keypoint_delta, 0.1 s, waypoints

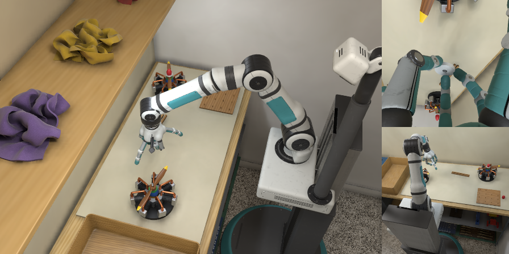R -154 1265 1055, -1 99 17, -61 -14 78, 27, tips 0 -20 145, 110 -35 131, 13 19 146, -13 18 145, -110 -36 131. Base. Camera 1487, 0 74 67, 100 0 0

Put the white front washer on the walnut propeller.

R499500417492498509516502490t500506497i500500500m496495498r503496498l499499499 B500500500
